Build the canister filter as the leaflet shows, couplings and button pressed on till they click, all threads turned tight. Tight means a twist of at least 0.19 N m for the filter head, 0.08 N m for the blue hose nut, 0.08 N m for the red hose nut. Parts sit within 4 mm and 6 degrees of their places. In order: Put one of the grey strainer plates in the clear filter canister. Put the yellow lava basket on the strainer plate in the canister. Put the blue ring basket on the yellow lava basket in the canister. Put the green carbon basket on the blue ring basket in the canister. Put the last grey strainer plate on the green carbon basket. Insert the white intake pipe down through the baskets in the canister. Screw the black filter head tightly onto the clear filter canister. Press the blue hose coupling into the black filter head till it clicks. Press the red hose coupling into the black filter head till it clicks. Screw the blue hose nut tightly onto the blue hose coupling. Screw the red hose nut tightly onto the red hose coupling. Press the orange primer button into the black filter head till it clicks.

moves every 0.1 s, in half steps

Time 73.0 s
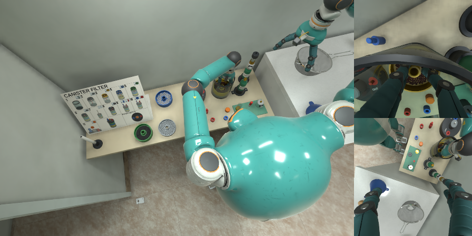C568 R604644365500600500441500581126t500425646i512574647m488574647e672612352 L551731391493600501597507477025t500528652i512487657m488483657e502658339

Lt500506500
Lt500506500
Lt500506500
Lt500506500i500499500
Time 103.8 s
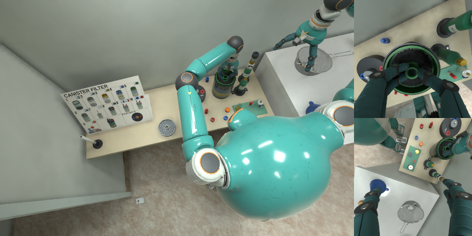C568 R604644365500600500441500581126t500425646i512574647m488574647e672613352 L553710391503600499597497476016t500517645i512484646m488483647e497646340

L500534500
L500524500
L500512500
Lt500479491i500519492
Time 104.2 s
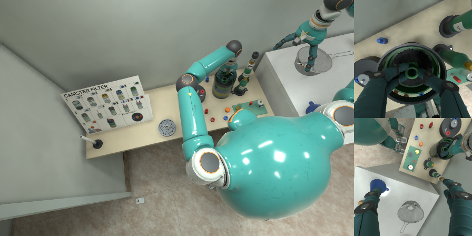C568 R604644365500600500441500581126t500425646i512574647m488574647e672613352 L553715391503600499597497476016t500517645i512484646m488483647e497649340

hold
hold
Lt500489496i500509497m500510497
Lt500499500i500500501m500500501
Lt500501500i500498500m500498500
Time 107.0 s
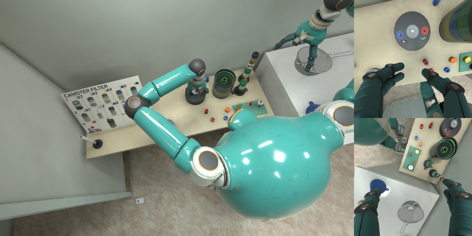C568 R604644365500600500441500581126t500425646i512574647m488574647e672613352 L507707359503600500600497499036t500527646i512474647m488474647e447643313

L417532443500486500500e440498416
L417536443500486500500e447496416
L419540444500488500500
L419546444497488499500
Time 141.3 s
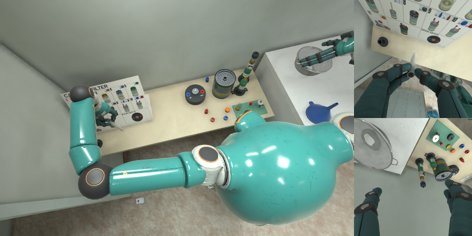C568 R638657378463582544424500435126t500425646i512574647m488574647e701616292 L404681318496600498589504545005t500511645i512490646m488487647e434619249

L496504501500500500500
hold
hold
L502496499
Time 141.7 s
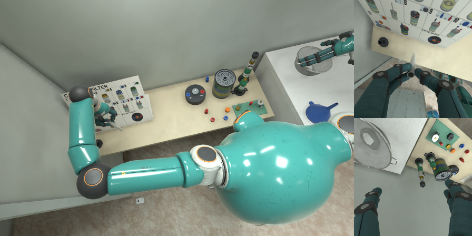C568 R636657378463582544424500435126t500425646i512574647m488574647e701616292 L403681318496600498589504545005t500511645i512490646m488487647e433619249

hold
hold
hold
L521494509500504500500
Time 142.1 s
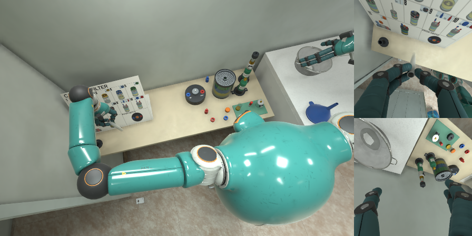C568 R636657378463582544424500435126t500425646i512574647m488574647e701616292 L403681318496600498589504545005t500511645i512490646m488487647e434619249

L544486519500506500500
L567480531500510500500
L580476539500514500500
L588472542500516500500
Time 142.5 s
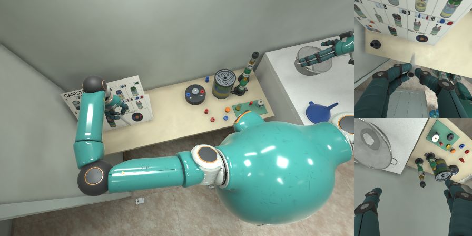C568 R636657378463582544424500435126t500425646i512574647m488574647e701616292 L419676325496600499593504537005t500511645i512490646m488487647e433619251

L593470544500514500500
L596470545499514498500
L593470544499516498500
L593470544500516500500
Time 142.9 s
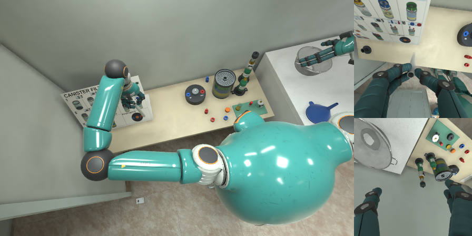C568 R636657378463582544424500435126t500425646i512574647m488574647e701616292 L439669335496600499596504526005t500511645i512490646m488487647e432622261

L593472544500516500500i500502499m500508496
L596474545500516500500e505506578
L596476545500514500500
L596478545499514498500
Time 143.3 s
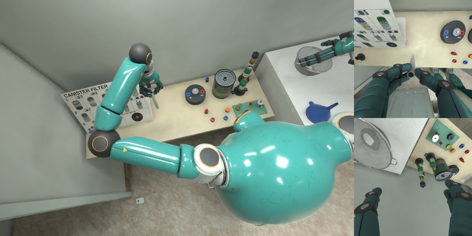C568 R636657378463582544424500435126t500425646i512574647m488574647e701616292 L460664345495600500599505515005t500511645i512490646m488488646e432624277

L596482545499516498500
L597486547500516500500e530496585
L597490547500516500500t500493497i500503499e539482581
L599494547500514500500e545472575
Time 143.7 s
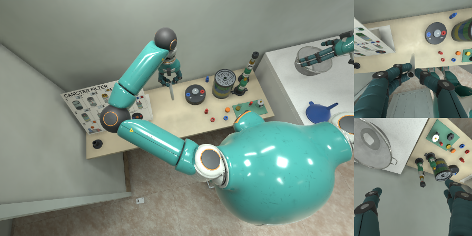C568 R636656378463582544424500435126t500425646i512574647m488574647e701616292 L481661356496600500600504503005t500511645i512490646m488488646e439623296

L599500547500514500500t500492497m500509497e550480575
L597502547502516499500i500504499e554488575
L599506547501516497500e561482570
L597508547500514500500e565482566
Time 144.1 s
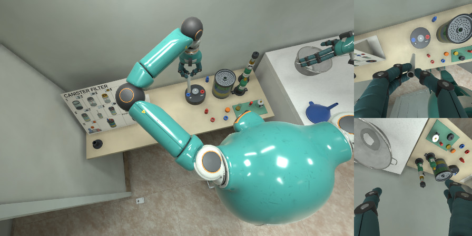C568 R636657378463582544424500435126t500425646i512574647m488574647e701616292 L503662366496600500600504492005t500511645i512490646m488487646e451619313

L597508547502514499500
L599512547502516499500
L599512547502516499500
L597512547500516500500
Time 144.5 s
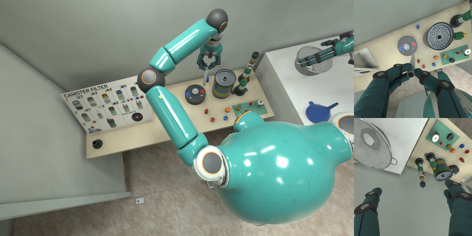C568 R636657378463582544424500435126t500425646i512574647m488574647e701616292 L524664376496600501598504481005t500511645i512490646m488487646e467619327

L597510547500516500500
L593510543502514499500
L583510540502512499500t500490496i500505498m500511496
L565508532502510499500
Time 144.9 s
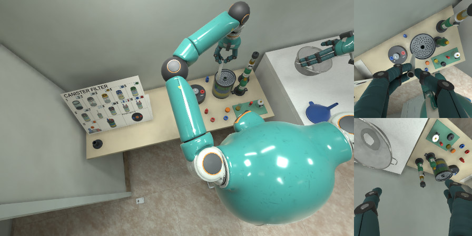C568 R637657378463582544424500435126t500425646i512574647m488574647e701616292 L543667386496600501596504471005t500510645i512490646m488488646e487620337

L545506521502508499500
L523502510
hold
hold
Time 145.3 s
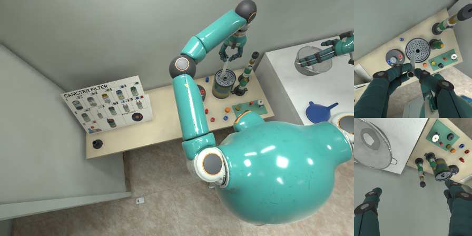C568 R636657378463582544424500435126t500425646i512574647m488574647e701616292 L548667388496600502595504468005t500510645i512490646m488488646e494621339

hold
hold
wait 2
L515506509498500501500
L528512517
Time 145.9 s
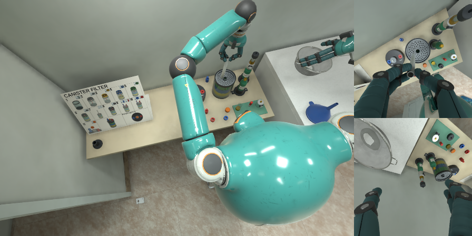C568 R636656378463582544424500435126t500425646i512574647m488574647e701616292 L549668388496600501595504469005t500510645i512490646m488488646e495621339

L530514516498500501500
L522510511498500501500
L510512504
L503514501
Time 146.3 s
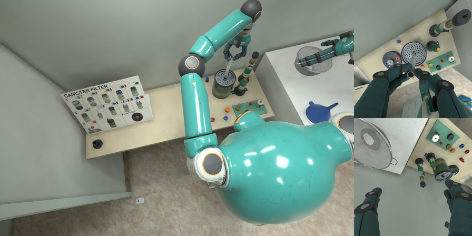C568 R637657378463582544424500435126t500425646i512574647m488574647e701616292 L553670391495600500595504468005t500510645i512490646m488488646e501622340

L500516500
L501520502
L500532500
L500546500
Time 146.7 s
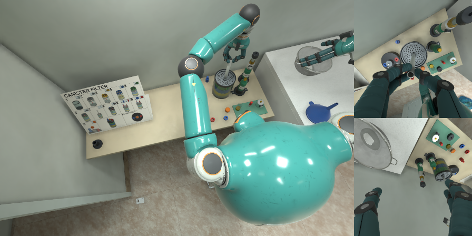C568 R636657378463582544424500435126t500425646i512574647m488574647e701616292 L554675391496600500595504468005t500510645i512490646m488488646e501625341

L500556500
L500560500
L500562500
L500562500
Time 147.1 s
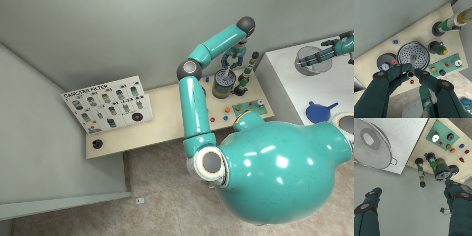C568 R636657378463582544424500435126t500425646i512574647m488574647e701616292 L554688391496600500595504468005t500510645i512490646m488488646e499632342

L500562500
L500562500
L500554500
L500546500
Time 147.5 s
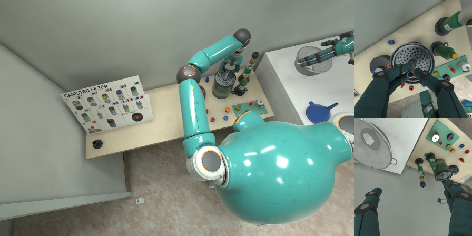C568 R636657378463582544424500435126t500425646i512574647m488574647e701616292 L554701391495600500595504468005t500510645i512490646m488488646e499639343

L500534500
L500522500
L500510500
L500504500
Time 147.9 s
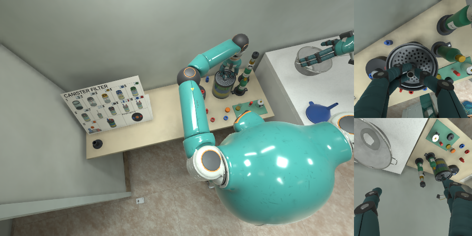C568 R636657378463582544424500435126t500425646i512574647m488574647e701616292 L554706391496600500595504468005t500510645i512490646m488488646e499641343

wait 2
Lt500493497i500504499m500509497
Lt500498499i500501499m500503499
Lt500501500i500499500m500499500
Lt500502500i500498500m500498500
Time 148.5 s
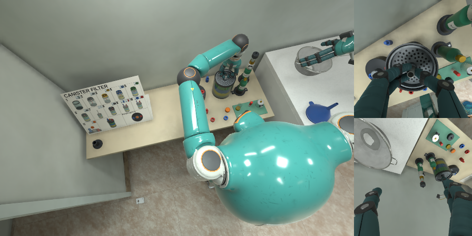C568 R636657378463582544424500435126t500425646i512574647m488574647e701616292 L554706391496600500595504468006t500511646i512489646m488487647e499641343

Lt500503500i500496500m500497500
Lt500504500i500495500m500496500
Lt500510500i500490500m500491500
Lt500508500i500493500
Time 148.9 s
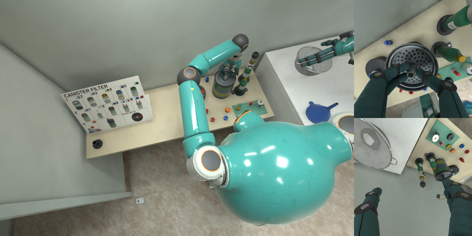C568 R636657378463582544424500435126t500425646i512574647m488574647e701616292 L554706391496600500595504468016t500516646i512484646m488482647e499641343

Lm500497500
hold
hold
hold
L500480500t500509500i500491501m500492500
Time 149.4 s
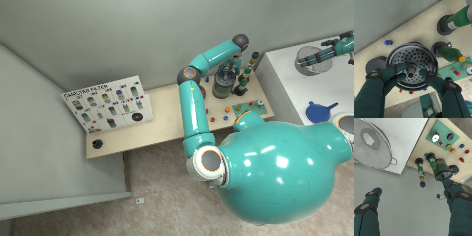C568 R636657378463582544424500435126t500425646i512574647m488574647e701616292 L554706391496600500595504468026t500522646i512479646m488479647e499641343

L496460500500496500500t500514500i500486501m500487500
L473456496502470499500
L449468490502442499500
L431480489504420499500
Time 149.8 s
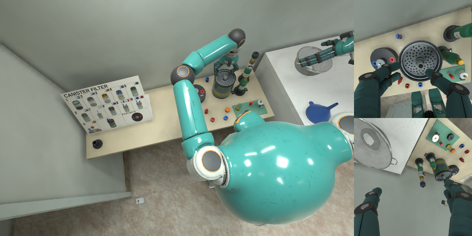C568 R637657378463582544424500435126t500425646i512574647m488574647e701616292 L546698390496600500600504497052t500535646i512466647m488466647e493637342

L424492488504408499500e429484479
L421508486503402497500
L426524487503400497500
L428540488501402497500
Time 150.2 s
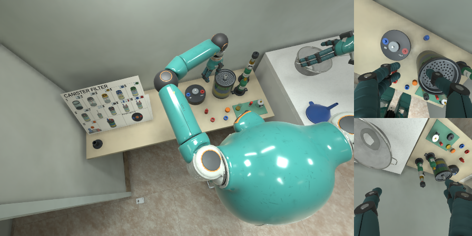C568 R636657378463582544424500435126t500425646i512574647m488574647e701616292 L530701387498600501576501565053t500536646i512466647m488466647e477636336

L434546490501402497500
L438550490501402497500
L442554489502402499500
L447554491502410499500
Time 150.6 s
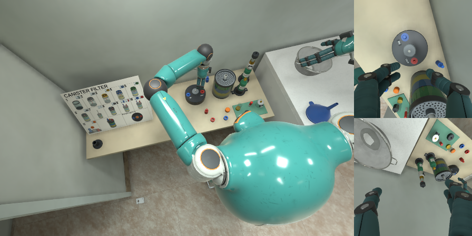C568 R636657378463582544424500435126t500425646i512574647m488574647e701616292 L516712384499600501514500599053t500536646i512466647m488466647e466640331

L454550493501418497500
L465538494499436498500
L477526496500456500500
L487514499500476500500
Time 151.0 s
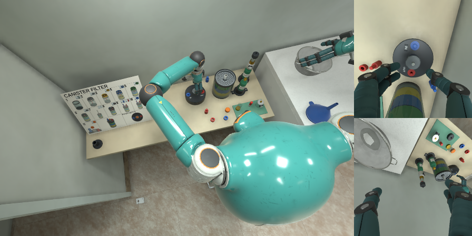C568 R636657378463582544424500435126t500425646i512574647m488574647e701616292 L509719383500600501472499596053t500536646i512466647m488466647e461644328

hold
hold
hold
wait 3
L500520500
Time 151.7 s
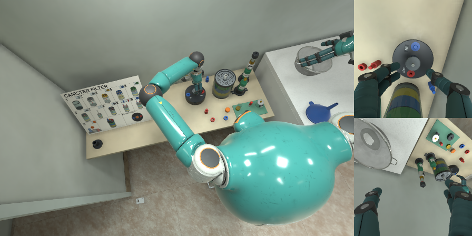C568 R636657378463582544424500435126t500425646i512574647m488574647e701616292 L509720383501600501471500596053t500536646i512466647m488466647e461645327

L499542503
L498548501
L499538503
L500530500
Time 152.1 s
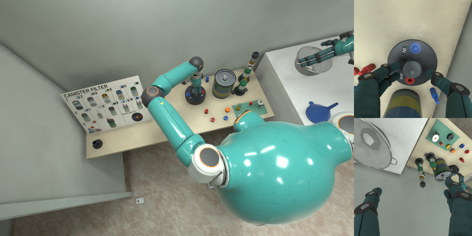C568 R636657378463582544424500435126t500425646i512574647m488574647e701616292 L509729384501600500471500596053t500536646i512466647m488466647e462650328

L500522500
L500510500
hold
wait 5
L500504500t500495500i500506500m500505500
